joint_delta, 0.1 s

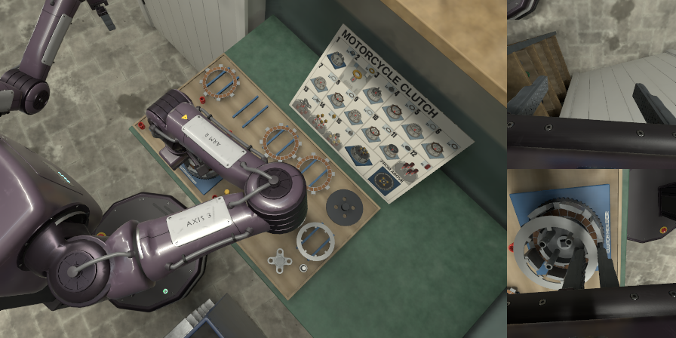R joints 94 35 -112 123 -71 -8 96, 348 -114 107, 0 0 -100, -98 18 0, 15. L joints 25 12 8 86 18 -113 -59, 545 371 127, 0 1 -100, 50 87 0, 110. Torso joints 834. Base. Camera 221 -412 1056, 21 15 -97, 60 -80 1

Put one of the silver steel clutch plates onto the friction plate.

R481496490485513481488485 B500500500
